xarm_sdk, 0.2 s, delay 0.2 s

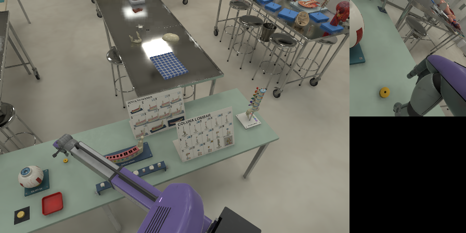R 917 39 112, 0 0 -100, 100 3 0, 35, tips 15 10 122, 15 84 123, 7 36 87, -8 31 78, -18 32 70. Base. Camera -83 264 1390, 35 -54 -76, -82 -58 3
arm.set_servo_cartesian([916.8, 38.9, 112.2, -179.9, -0.1, 91.8])
arm.set_gripper_position(320)
arm.move_thumb(14.7, 10.2, 122.4)
arm.move_index(15.3, 84.1, 122.9)
arm.move_middle(6.6, 36.3, 87.0)
arm.move_ring(-8.3, 31.1, 78.2)
arm.move_little(-18.0, 32.4, 70.0)
base.move(0.0, 0.0, 0.0)

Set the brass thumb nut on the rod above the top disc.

arm.set_servo_cartesian([918.2, 40.2, 100.5, -180.0, -0.1, 91.5])
arm.set_gripper_position(318)
arm.move_thumb(14.8, 10.1, 122.3)
arm.move_index(14.4, 84.3, 123.1)
arm.move_middle(6.6, 36.4, 87.2)
arm.move_ring(-8.2, 30.7, 77.8)
arm.move_little(-17.7, 32.7, 70.6)
base.move(0.2, 0.1, 0.0)
